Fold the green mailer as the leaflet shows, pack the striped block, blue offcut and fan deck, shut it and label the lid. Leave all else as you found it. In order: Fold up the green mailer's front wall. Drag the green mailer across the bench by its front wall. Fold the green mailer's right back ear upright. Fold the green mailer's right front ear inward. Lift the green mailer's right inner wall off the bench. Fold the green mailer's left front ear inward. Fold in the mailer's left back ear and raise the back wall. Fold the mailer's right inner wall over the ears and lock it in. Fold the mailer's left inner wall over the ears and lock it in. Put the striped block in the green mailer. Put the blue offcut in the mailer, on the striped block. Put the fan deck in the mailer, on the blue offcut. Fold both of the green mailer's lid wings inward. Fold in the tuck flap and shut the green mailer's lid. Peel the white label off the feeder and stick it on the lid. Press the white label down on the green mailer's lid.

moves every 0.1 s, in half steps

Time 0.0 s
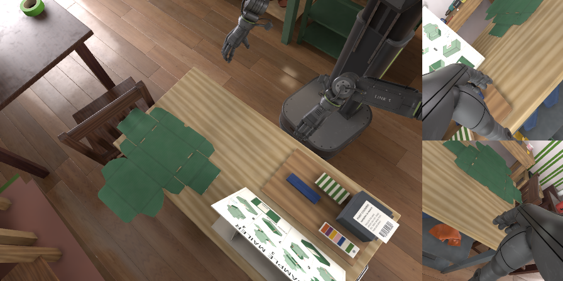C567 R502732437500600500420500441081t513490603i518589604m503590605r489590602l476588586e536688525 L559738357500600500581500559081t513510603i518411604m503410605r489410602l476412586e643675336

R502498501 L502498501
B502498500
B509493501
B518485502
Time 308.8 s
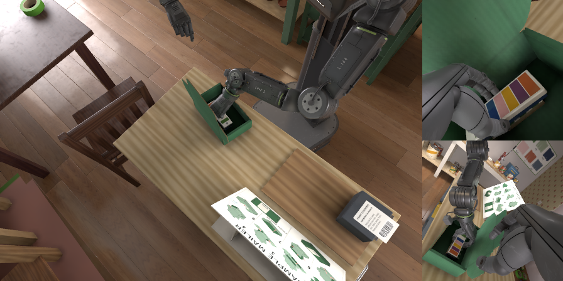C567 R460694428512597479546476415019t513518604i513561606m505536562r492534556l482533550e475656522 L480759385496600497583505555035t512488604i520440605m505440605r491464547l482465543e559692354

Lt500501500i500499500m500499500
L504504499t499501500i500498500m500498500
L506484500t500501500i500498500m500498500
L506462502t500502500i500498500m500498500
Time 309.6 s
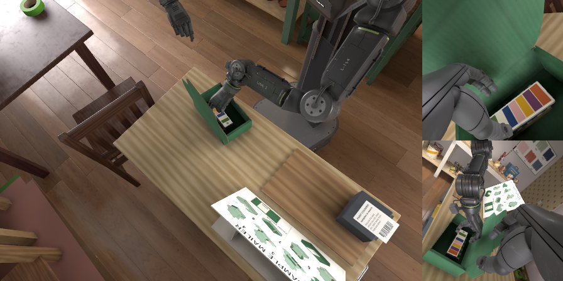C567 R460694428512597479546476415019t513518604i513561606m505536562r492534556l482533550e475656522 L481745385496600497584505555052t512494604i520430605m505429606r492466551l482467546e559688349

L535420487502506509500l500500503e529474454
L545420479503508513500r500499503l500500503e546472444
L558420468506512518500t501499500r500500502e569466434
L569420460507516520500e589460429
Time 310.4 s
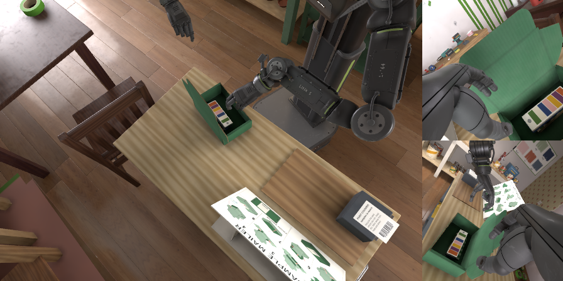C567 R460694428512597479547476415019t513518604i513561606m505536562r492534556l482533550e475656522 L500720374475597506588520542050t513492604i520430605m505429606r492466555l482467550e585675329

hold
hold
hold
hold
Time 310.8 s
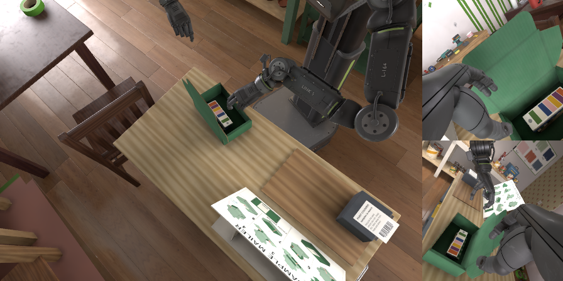C567 R460694428512597479546476415019t513518604i513561606m505536562r492534556l482533550e475656522 L500719374475597506588520542050t513492604i520430605m505429606r492466555l482467550e587674328

hold
L504500499
L505500497
hold
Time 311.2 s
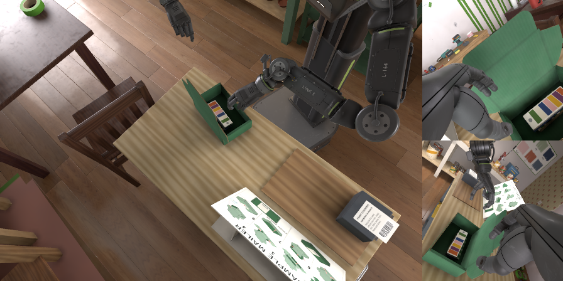C567 R460694428512597479547476415019t513518604i513561606m505536562r492534556l482533550e475656522 L501720374475597506588520542050t513492604i520430605m505429606r492466555l482467550e587674328

hold
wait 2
Lt500502501i499497501m500504498
Lt500507501i497491501m499516491
Lt500513500i495486500m499531474
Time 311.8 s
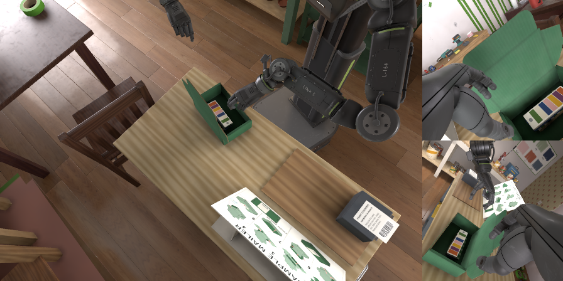C567 R460694428512597479547476415019t513518604i513561606m505536562r492534556l482533550e475656522 L501720374475597506588520542053t513497605i518423606m505441599r492466555l482467550e587674328

Lt500515498i495486498m500528467
Lt500511498i496491498m501516469
hold
hold
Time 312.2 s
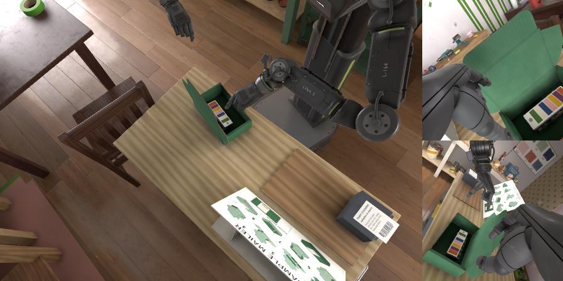C567 R460694428512597479547476415019t513518604i513561606m505536562r492534556l482533550e475656522 L501720374475597506588520542060t513510603i514412604m505464564r492466555l482467550e587674328

Lm500500497
L502500501
R502508501e499510498 L502508501e500508500
R502524501e499526498 L502524501e500524500
R502544501e501544498 L502544501e500542500
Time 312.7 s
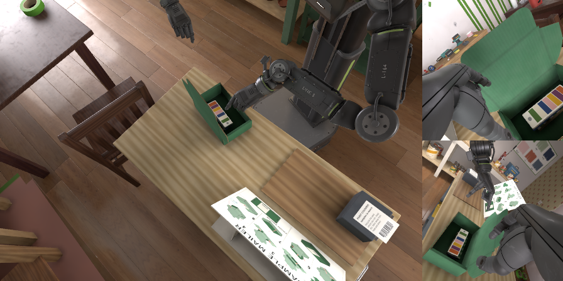C567 R460696428512597479547476415019t513518604i513561606m505536562r492534556l482533550e475658522 L501722374475597507588520542060t513510603i513413604m505463562r492466555l482467550e587675328

R502558501e501556498 L502558501e499554502
R502560501e501558498 L502562501e499556502
R502554501e501554498 L502556501e500554500
R504552501e499552498 L502552501499500502500e500552500
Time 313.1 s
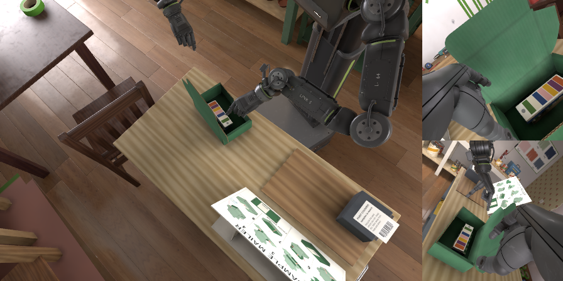C567 R460706428512597479546476415019t513518604i513561606m505536562r492534556l482533550e475667522 L501732374475597507588520542060t513510603i513413604m505463562r492466555l482467550e587684328

R504544501e499550498 L502544501e501550498
R504532501e498542499 L502532501e499540498
hold
hold
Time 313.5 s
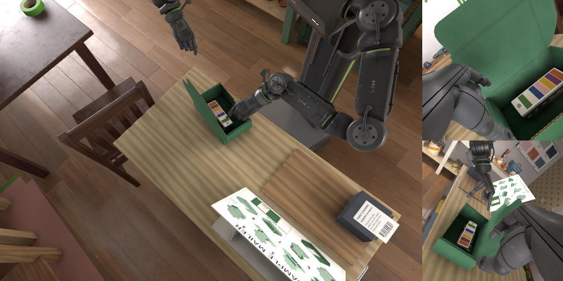C567 R460712428512597479547476415019t513518604i513561606m505536562r492534556l482533550e475674522 L501738374474596506588521542060t513510603i513413604m505463562r492466555l482467550e587692328

hold
hold
hold
B503499503
B511497509
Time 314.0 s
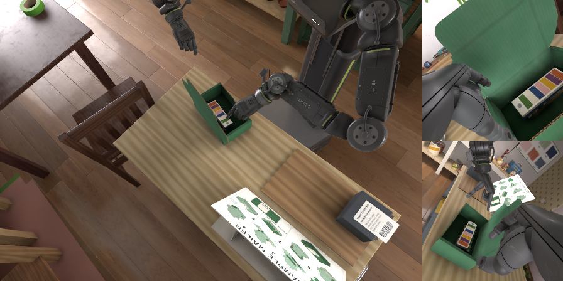C567 R460711428512597479547476415019t513518604i513561606m505536562r492534556l482533550e475674522 L501737373474596506588521542060t513510603i513413604m505463562r492466555l482467550e587692328

B517496515
L497502497 B516496514
hold
hold
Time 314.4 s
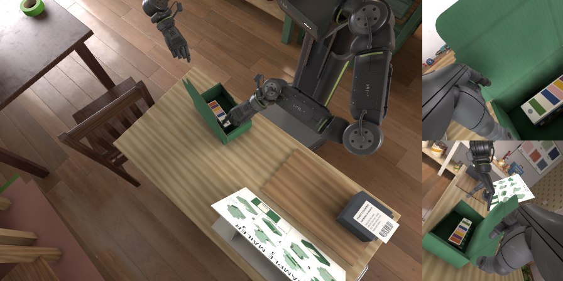C567 R453712421513597480549476416019t513518604i513561606m505536562r492534556l482533550e467674516 L496738368474597506587520545060t513510603i513413604m505463562r492466555l482467550e586692326

hold
hold
hold
hold
